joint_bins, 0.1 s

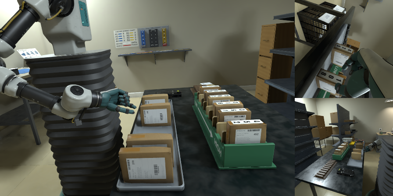R joints -42 38 102 -38 30 -19, 304 -279 828, 91 -1 -41, 1 100 0, 22, tips 15 21 124, 15 73 125, 6 43 74, -10 40 66, -21 39 59. Torso joints 381. Base. Camera 434 -962 1093, -9 95 -31, 99 7 -9

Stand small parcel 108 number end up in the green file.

129 128 127 128 128 128 59 128 128 128 128 128 128 128 128 128 128 128 128 128 128 128 128 128 128 128
